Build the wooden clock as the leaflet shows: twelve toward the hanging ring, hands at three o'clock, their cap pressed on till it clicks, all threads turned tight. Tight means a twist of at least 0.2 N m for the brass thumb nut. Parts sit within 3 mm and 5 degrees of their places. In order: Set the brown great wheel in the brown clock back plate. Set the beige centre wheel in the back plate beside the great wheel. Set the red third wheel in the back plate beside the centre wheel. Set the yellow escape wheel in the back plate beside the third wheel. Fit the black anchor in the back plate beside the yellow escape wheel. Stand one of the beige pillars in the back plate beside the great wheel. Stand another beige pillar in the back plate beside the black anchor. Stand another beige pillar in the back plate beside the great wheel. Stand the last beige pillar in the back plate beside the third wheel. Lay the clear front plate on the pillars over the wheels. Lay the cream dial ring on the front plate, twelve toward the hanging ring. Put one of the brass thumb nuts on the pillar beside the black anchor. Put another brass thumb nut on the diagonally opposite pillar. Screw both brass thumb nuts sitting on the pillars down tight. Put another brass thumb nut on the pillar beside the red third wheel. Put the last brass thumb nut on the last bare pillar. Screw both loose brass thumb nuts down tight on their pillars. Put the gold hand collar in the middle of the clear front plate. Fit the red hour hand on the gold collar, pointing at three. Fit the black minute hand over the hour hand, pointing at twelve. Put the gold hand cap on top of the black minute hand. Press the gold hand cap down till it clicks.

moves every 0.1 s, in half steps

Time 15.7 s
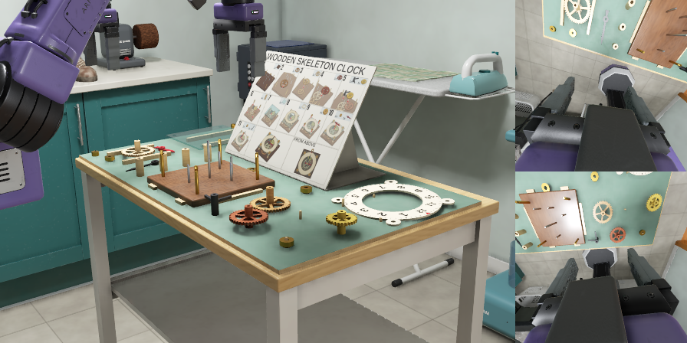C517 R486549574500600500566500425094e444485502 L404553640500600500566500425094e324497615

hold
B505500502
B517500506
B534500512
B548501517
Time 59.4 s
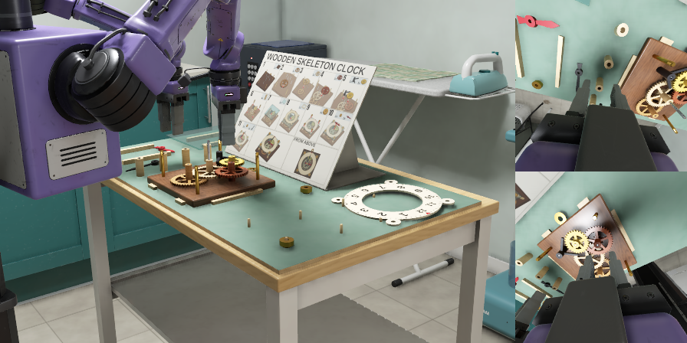C517 R477593607500600501521501402030e478495537 L442598656499600499568500427040e365509642

R529498351e529444392 L558540527501500498500
R531498350e527450391 L532528513
R531498350e522456388 L514516507
R529498351e519462384
R530498353498500499500e514470381
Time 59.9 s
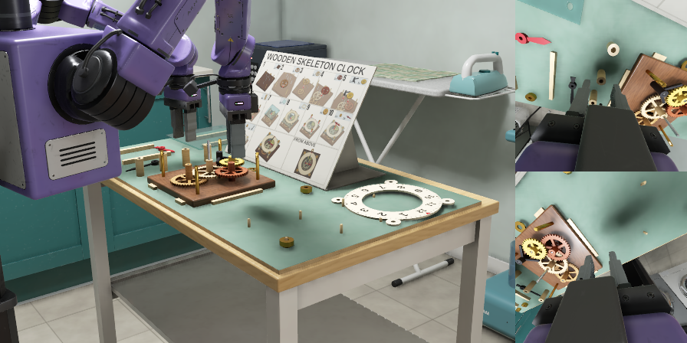C517 R483592579500600501521501402030e483485515 L447603659500600500568500427040e373513643

R530498353e511476376
R530500355
R530500361
R525500375
R519504401
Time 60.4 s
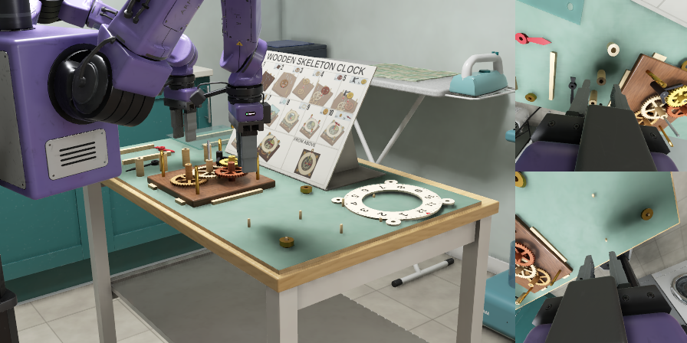C517 R489592553500600501521501402030e484481492 L448603659500600500568500427040e372513643

R512508431 L500500500
R507508459e501504469
Re503504485
hold
hold
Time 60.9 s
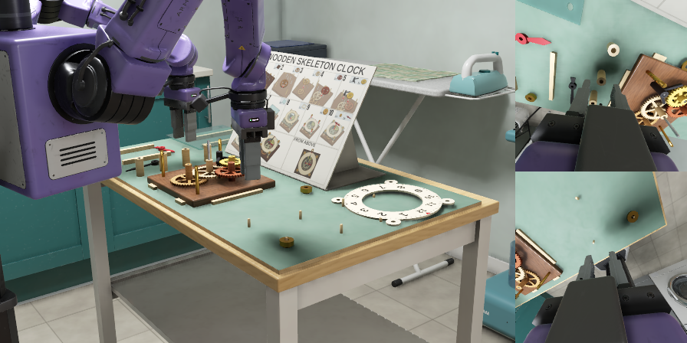C517 R490593547500600500521500402030e484482484 L448603659500600500568500427040e373513643

hold
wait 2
L500510500
L500522498
L500542498
L501554498
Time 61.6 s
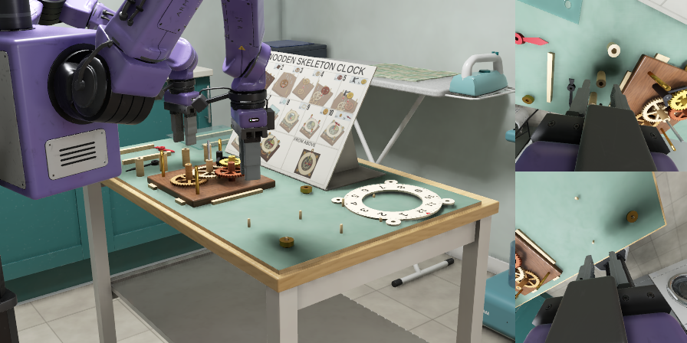C517 R490593546500600500521500402030e484482484 L447606659500600500568500427040e373514643

L502554500
L500546500
L500530500
hold
hold
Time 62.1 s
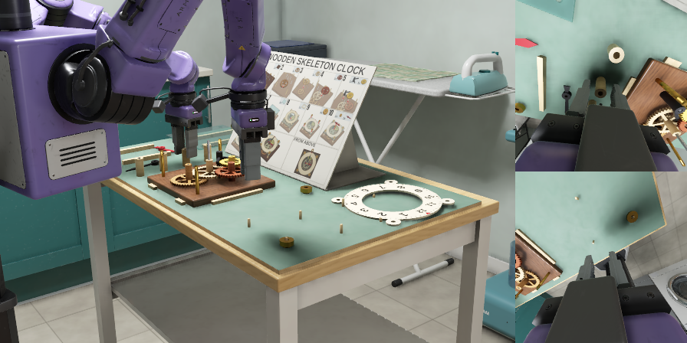C517 R490593547500600500521500402030e484482484 L448614659500600500568500427040e376518643

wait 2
L500500500500500500460
hold
R500500500
hold
L500492500
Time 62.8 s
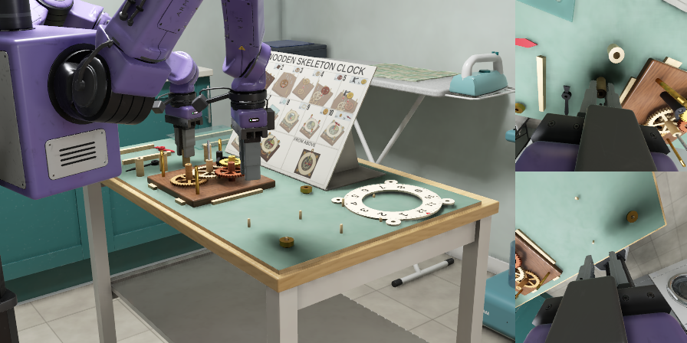C517 R490593547500600500521500402030e484482484 L448614659500600500568500427019e376518643

L500480500
L500460500e487486499
L500436500e481476496
L494418485e473460492
L488406458e466444486
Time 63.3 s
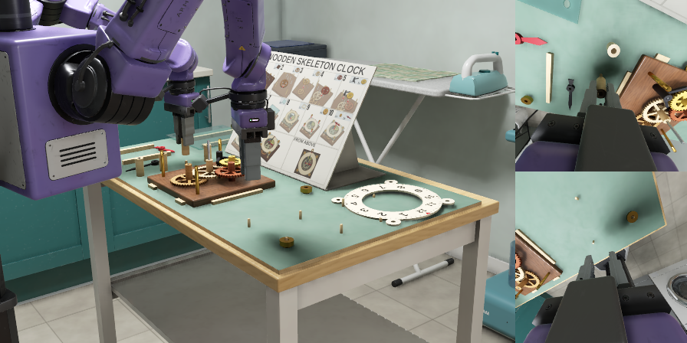C517 R490593547500600500521500402030e483482484 L448606659500600500568500427019e373515643

L480410425e460436481
L472428396e462436478
L467446380e465440476
L465460373e469444475
L463468375e475450473
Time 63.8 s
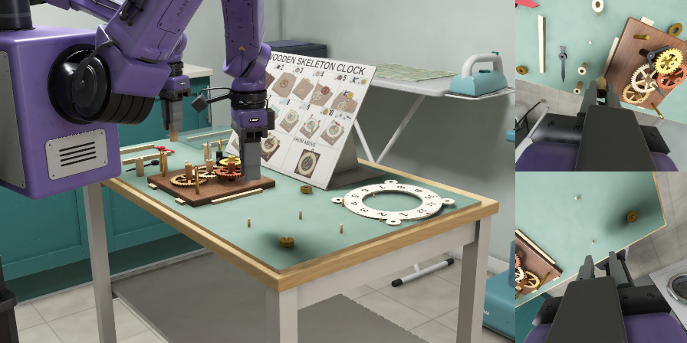C517 R490593546500600500521500402030e484482484 L442592639500600501568500427019e366503639

L467472382e481456474
L472486404
L480502433
L489514462
L494514483498500500500
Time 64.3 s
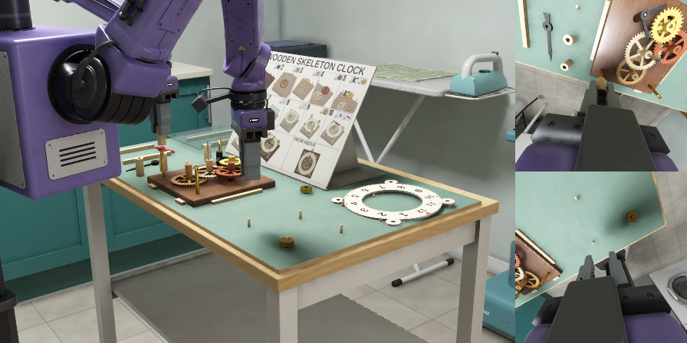C517 R490593546500600500521500402030e484482484 L438590623500600500568500427019e364497635

hold
hold
hold
hold
hold
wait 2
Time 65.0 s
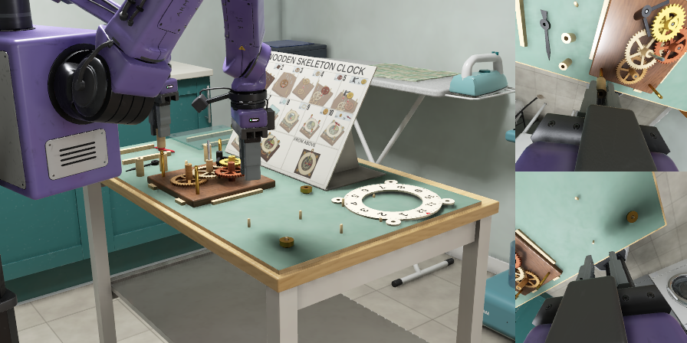C517 R490593547500600500521500402030e484482484 L438591623500600500568500427019e364497635

hold
L500504500
L500508498
L500512498
L500514498
L500516500
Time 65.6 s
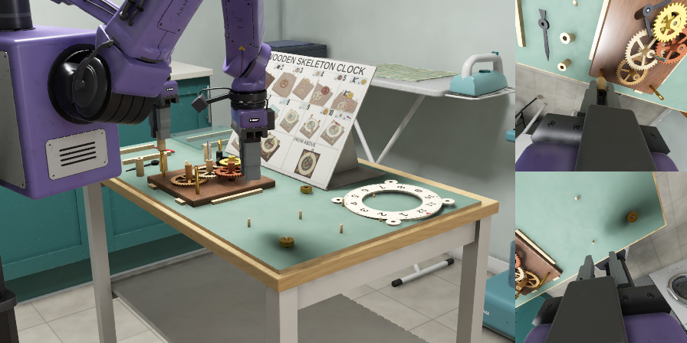C517 R490593547500600500521500402030e484482484 L438593623500600500568500427019e365497635

L500516500
L500512500
hold
hold
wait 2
L500510500
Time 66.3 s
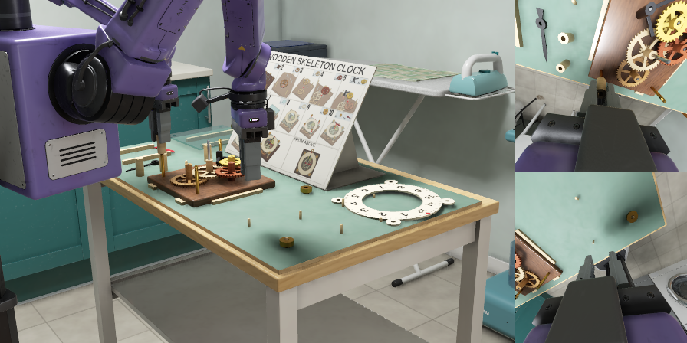C517 R490593547500600500521500402030e484482484 L438595623500600500568500427019e366498636

L500522500
L500538500
L500548500e517520510
L500556500e521524511
L500558500e521526511
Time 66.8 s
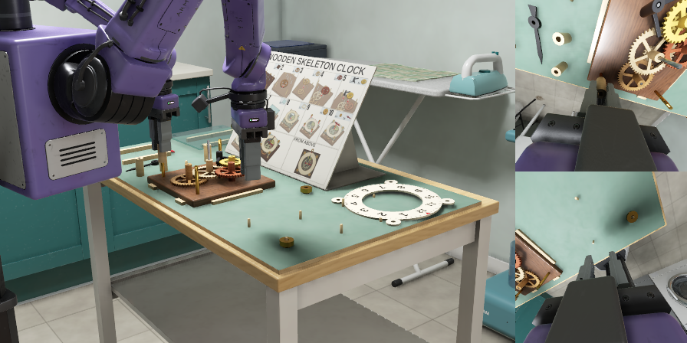C517 R490593546500600500521500402030e484482484 L438601623500600500568500427019e369500637

L500552500e521524509
L500544500
L500528500
L500516500500500500516
hold
